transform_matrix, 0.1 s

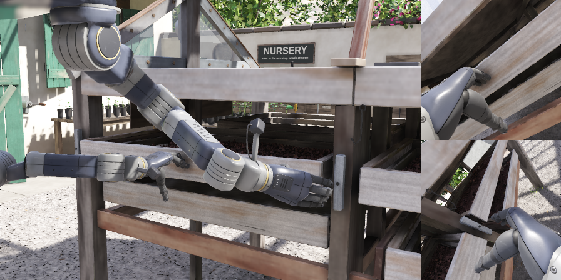R 440 -514 918, 97 14 -18, 10 -97 -22, 96, tips 15 -12 123, 21 106 124, 4 106 125, -13 107 122, -28 104 102. L 475 -114 851, 68 -4 -73, -73 5 -68, 96, tips 15 12 123, 21 -105 125, 4 -103 126, -12 -104 123, -28 -104 102. Camera -521 -880 1149, 83 54 -14, 54 -84 0
right matrix: 0.202 0.098 0.975 0.440 -0.200 -0.970 0.139 -0.514 0.959 -0.222 -0.176 0.918; gripper: 0.096; thumb: 0.015 -0.012 0.123; index: 0.021 0.106 0.124; middle: 0.004 0.106 0.125; ring: -0.013 0.107 0.122; little: -0.028 0.104 0.102
left matrix: -0.064 -0.729 0.681 0.475 -0.998 0.049 -0.042 -0.114 -0.003 -0.683 -0.731 0.851; gripper: 0.096; thumb: 0.015 0.012 0.123; index: 0.021 -0.105 0.125; middle: 0.004 -0.103 0.126; ring: -0.012 -0.104 0.123; little: -0.028 -0.104 0.102

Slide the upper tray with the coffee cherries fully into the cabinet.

right matrix: 0.109 0.052 0.993 0.464 -0.112 -0.992 0.065 -0.534 0.988 -0.118 -0.103 0.904
left matrix: -0.073 -0.734 0.675 0.506 -0.997 0.052 -0.050 -0.113 0.002 -0.677 -0.736 0.848; index: 0.022 -0.109 0.123; middle: 0.005 -0.113 0.124; ring: -0.012 -0.113 0.119
